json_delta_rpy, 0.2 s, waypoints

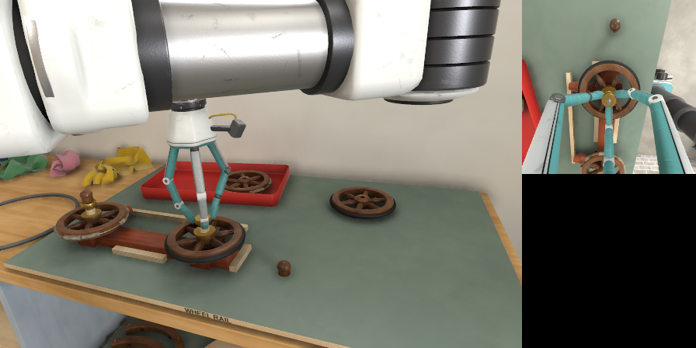R 411 -180 103, 0 0 -100, -90 43 0, 24, tips 0 -18 198, 16 9 199, -16 9 199. Base. Camera -73 -492 415, 86 34 -38, 35 -94 -6

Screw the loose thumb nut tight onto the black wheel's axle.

{"arm": {"position": {"x": -0.4, "y": 0.4, "z": -0.1}, "rotation": {"roll": 0.0, "pitch": 0.1, "yaw": -34.0}, "grip": 0.05, "thumb": {"thumb_x": 0.0, "thumb_y": 10.5, "thumb_z": -2.5}, "index": {"index_x": -16.7, "index_y": -6.7, "index_z": -5.5}, "middle": {"middle_x": 14.5, "middle_y": -10.5, "middle_z": -5.5}}, "base": {"forward": 0.0, "left": 0.1, "turn_left": 0.0}}
